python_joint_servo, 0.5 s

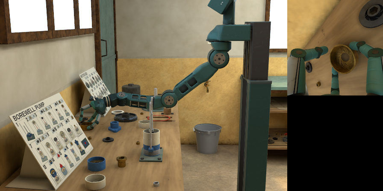R joints 0 44 54 58 -25 122, 803 71 38, 65 25 -72, -67 -25 -70, 65, tips 0 -28 149, 41 24 152, -41 24 152. Torso joints 526. Base. Camera 330 1911 565, 8 -98 -20, -100 -8 -2
arm.servo_j([0.007, 0.760, 0.936, 1.021, -0.431, 2.128])
arm.gripper.move(0.065)
arm.move_thumb(0.000, -0.028, 0.149)
arm.move_index(0.041, 0.024, 0.152)
arm.move_middle(-0.041, 0.024, 0.152)
torso.move(0.526)
base.move(0.000, 0.000, 0.000)

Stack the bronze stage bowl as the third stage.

arm.servo_j([0.007, 0.760, 0.952, 0.994, -0.439, 2.158])
arm.gripper.move(0.048)
arm.move_thumb(0.000, -0.024, 0.148)
arm.move_index(0.012, 0.007, 0.143)
arm.move_middle(-0.013, 0.007, 0.143)
